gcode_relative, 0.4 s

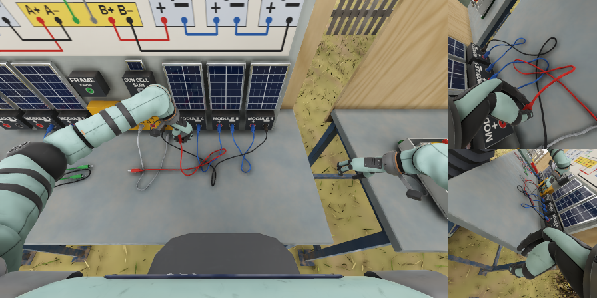R 348 -409 90, 13 -6 -99, 42 91 0, 27, tips 12 19 104, 18 59 105, 3 59 105. L 493 160 92, 4 36 -93, -20 92 34, 8, tips 13 -29 104, 17 -50 105, 4 -50 105. Base. Head 0 54. Camera 73 -2 632, 57 0 -82, 0 -100 0

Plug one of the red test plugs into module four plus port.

T1 G91 G1 X0.0 Y-0.3 Z-0.1 A0.0 B0.0 C0.0 S26.7
T2 G91 G1 X34.0 Y-9.5 Z-10.1 A3.4 B1.2 C-12.5 S0.0
